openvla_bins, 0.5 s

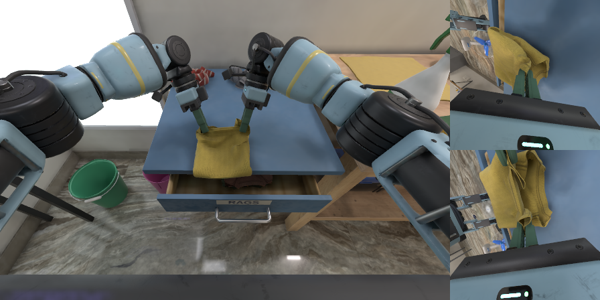R 56 -69 534, -23 87 44, 0 -45 89, 5. L -62 -68 534, 35 84 42, 0 -45 89, 4. Base. Head 0 52. Camera 570, 0 -62 -79

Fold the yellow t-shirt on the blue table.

128 131 135 127 128 128 0 129 131 135 126 128 128 0 128 128 128 128 128
